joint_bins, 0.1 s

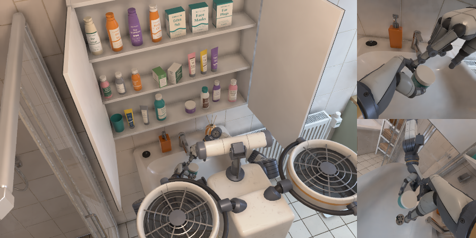R joints 41 16 -42 88 77 -79 -50, 408 49 1061, -4 19 -98, -9 98 20, 72, tips 15 -12 123, 15 106 124, 6 43 75, -10 40 66, -22 39 60. L joints 27 60 -71 114 -6 -22 124, 408 86 993, 12 -73 -67, -99 -16 0, 52, tips 16 -12 125, 24 -80 125, 7 -78 125, -10 -43 56, -22 -42 51. Torso joints 748. Camera -607 393 2531, 68 -17 -72, -30 -95 -6

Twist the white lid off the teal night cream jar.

129 128 128 128 128 128 129 189 128 128 128 128 128 128 128 128 128 128 128 128 128 128 128 129 129 128 130 130 127 127 98 128 128 128 128 128 128 128 128 128 128 128 128 128 128 128 124
